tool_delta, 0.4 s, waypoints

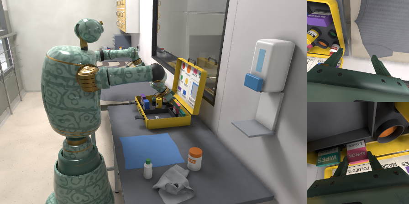R 167 582 1365, 62 77 16, -25 0 97, 55. L -56 482 1668, 42 91 6, -12 -1 99, 86. Base. Camera 663, 1 38 93, 100 -3 0

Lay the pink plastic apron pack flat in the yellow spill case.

R501500500500500500513 L500500500 B500500500
